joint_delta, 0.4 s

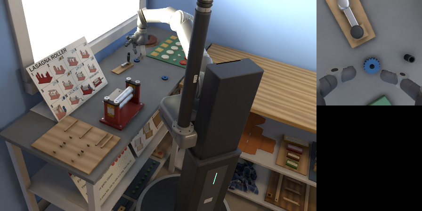R joints 10 66 27 50 -42 76 -16, 815 40 908, 5 11 -99, 100 7 6, 43, tips 0 -37 163, 30 123 158, 0 30 159, -30 119 162. Torso joints 777. Base. Camera -829 659 1870, 71 -35 -62, -39 -92 8

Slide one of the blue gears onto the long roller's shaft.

R470521480451465547434502t500500496i500502499m500503501r500505496 B500500500
